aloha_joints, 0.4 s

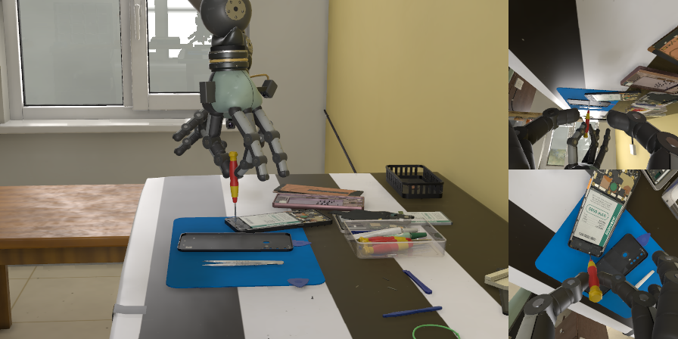R joints 92 -10 -117 104 -70 -5 -113, 341 56 801, 4 -11 -99, 72 -68 11, 6, tips 0 -12 144, 23 78 145, 0 11 146, -23 78 145. L joints 74 81 -118 111 -30 24 -64, 348 270 788, 0 -71 -71, 100 0 0, 29, tips 0 24 129, 23 -102 129, 0 -23 131, -23 -103 129. Torso joints 730. Base. Camera 321 -1054 1051, 4 97 -22, 100 -4 0
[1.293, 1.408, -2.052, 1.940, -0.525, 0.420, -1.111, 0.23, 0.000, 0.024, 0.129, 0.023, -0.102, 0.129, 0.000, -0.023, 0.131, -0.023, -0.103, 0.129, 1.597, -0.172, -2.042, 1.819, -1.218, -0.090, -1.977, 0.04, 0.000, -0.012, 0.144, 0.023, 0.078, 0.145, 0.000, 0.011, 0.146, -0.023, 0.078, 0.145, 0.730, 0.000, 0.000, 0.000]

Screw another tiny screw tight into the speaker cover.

[1.301, 1.415, -2.048, 1.948, -0.535, 0.420, -1.108, 0.23, 0.000, 0.024, 0.129, 0.023, -0.102, 0.130, 0.000, -0.023, 0.131, -0.023, -0.103, 0.129, 1.543, -0.119, -1.981, 1.762, -1.258, -0.028, -1.129, 0.00, 0.000, 0.006, 0.136, 0.023, 0.078, 0.145, 0.000, -0.018, 0.130, -0.023, 0.078, 0.145, 0.726, 0.000, 0.000, 0.000]
